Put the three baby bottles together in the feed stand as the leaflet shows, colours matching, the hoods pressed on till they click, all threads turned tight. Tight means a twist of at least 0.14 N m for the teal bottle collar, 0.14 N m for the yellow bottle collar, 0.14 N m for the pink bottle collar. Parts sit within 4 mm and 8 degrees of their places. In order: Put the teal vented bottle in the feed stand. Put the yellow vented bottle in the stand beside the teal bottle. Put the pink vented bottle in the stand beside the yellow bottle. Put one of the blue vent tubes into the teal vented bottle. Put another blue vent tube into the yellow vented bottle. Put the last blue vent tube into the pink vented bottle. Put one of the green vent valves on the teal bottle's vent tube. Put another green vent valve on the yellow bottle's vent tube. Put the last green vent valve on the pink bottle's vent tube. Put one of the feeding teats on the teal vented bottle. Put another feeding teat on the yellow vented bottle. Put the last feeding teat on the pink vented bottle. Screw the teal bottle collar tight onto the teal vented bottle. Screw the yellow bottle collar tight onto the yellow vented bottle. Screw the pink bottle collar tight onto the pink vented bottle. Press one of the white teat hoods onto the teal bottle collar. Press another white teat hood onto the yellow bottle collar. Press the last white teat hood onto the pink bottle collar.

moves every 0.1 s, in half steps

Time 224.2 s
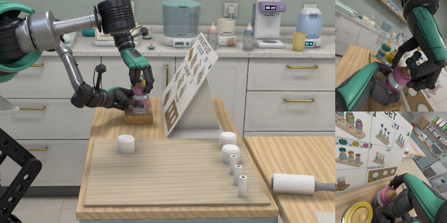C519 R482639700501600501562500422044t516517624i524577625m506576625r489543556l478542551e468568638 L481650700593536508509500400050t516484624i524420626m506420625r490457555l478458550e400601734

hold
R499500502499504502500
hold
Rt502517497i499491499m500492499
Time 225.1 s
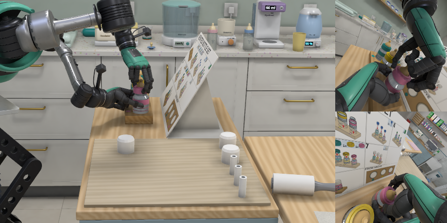C519 R482639701500600500559500419049t515515624i524579625m506578625r489543556l478542551e467567640 L481650700593536508509500400050t516484624i524420625m506420625r490457555l478458550e400601734

Rt500494500i500505500m500505500r500500501l500500501
Rt500496500i500504500m500505500r500498504l501498503
R498498499500496500500i499501500m500503500r500499503l500499503
R498498499500472500500r500498506l501498505
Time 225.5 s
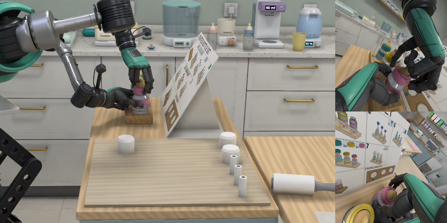C519 R482639701500600500560500420058t515511624i524584625m506583625r490541559l478540554e467567640 L481650700593536508509500400050t515485624i524420625m506420625r490457555l478458550e400601734

R501500498500442500500e500482464
R501500498500414500500r500500504l500500503
R501498498500396500500r500500502l500500502
R498498499501388498500r500500502e497498404
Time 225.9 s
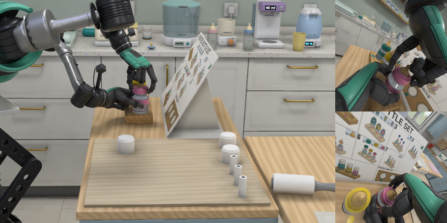C519 R482639701499600500593500464058t515511624i523583625m506583625r490541564l478540558e467565629 L481650700593536508509500400050t515485624i524420625m506420625r490457555l478458550e400601734

R500498500501388498500r500500502
R500498500501388498500l501500501e485510391
R501498498500388500500
R500498500500392500500
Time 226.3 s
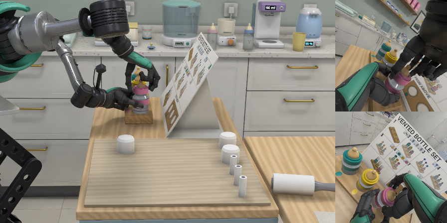C519 R482639701500600499590501543058t515511624i523583625m506583625r490541566l479539559e465567608 L481650700593536508509500400050t515485624i524420625m506420625r490457555l478458550e400601734

R501500498502398501500e478522429
R501500498502406501500
R503498499503416499500
R502498501502422501500
